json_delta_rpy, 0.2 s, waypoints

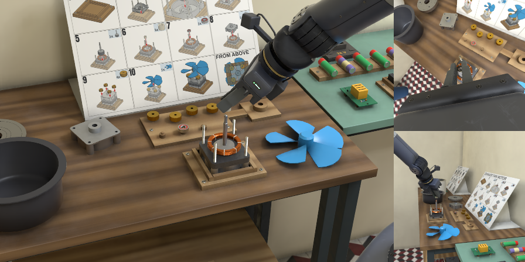R 503 -51 147, 63 17 -76, 27 -96 1, 13. Base. Camera -61 797 772, 49 -66 -56, -80 -60 1

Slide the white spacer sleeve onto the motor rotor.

{"arm": {"position": {"x": -1.4, "y": 2.6, "z": -2.1}, "rotation": {"roll": 0.1, "pitch": 0.4, "yaw": -0.1}, "grip": 0.00}, "base": {"forward": 0.1, "left": 0.0, "turn_left": 0.0}}
